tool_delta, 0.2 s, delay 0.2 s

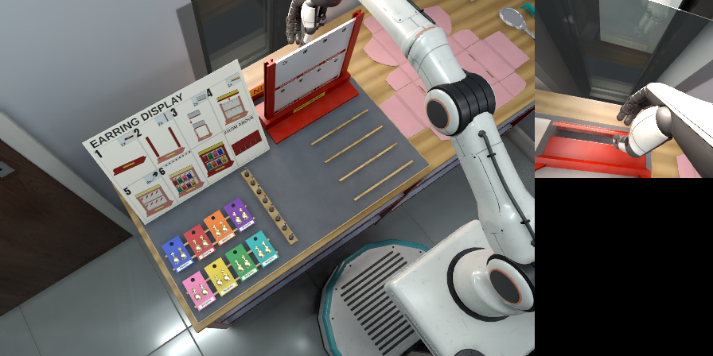R 95 951 798, -15 91 -38, -32 32 89, 32, tips 21 40 177, 34 93 178, 9 94 178, -14 57 94, -30 55 85. Base. Camera 1096, 0 93 36, 100 0 0

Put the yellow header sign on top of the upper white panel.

R523496539502471480501t500500500i500500500m500500500r500500500l501500500 B500500500
